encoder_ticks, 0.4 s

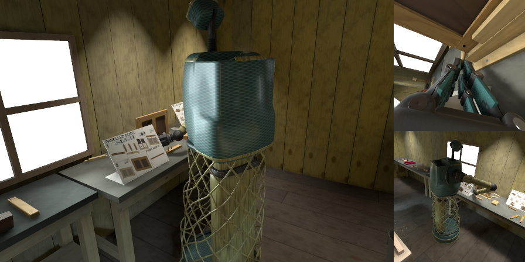R joints 76 27 54 103 122 -32 37, 673 138 88, 46 84 -28, -2 -30 -95, 7. Torso joints 818. Base. Camera -1018 829 738, 79 -53 -29, -57 -82 -4
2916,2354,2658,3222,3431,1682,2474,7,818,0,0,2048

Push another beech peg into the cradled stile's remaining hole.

2880,2315,2653,3187,3443,1572,2377,0,818,0,0,2048
